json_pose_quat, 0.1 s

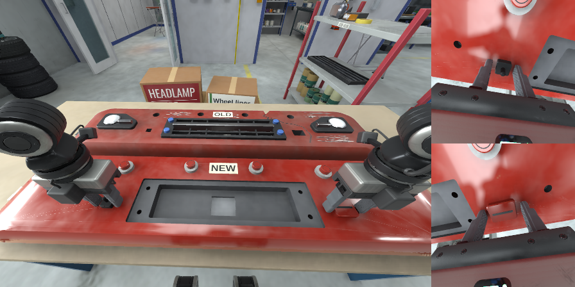R 257 -290 14, -7 0 -100, -2 -100 0, 63. L 270 250 14, -3 1 -100, -3 -100 0, 39. Base. Head 0 45. Camera 121 0 348, 71 0 -71, 0 -100 0
{"right": {"position": [0.257, -0.290, 0.014], "rotation": [0.000, 0.999, -0.012, -0.035], "gripper": 0.063}, "left": {"position": [0.270, 0.250, 0.014], "rotation": [0.003, -1.000, 0.014, 0.016], "gripper": 0.039}, "base": [0.000, 0.000, 0.000], "head": [0.001, 0.787]}

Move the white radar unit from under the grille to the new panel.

{"right": {"position": [0.257, -0.289, 0.026], "rotation": [0.000, 0.999, -0.014, -0.035]}, "left": {"position": [0.271, 0.250, 0.033], "rotation": [0.002, -1.000, 0.014, 0.016]}}
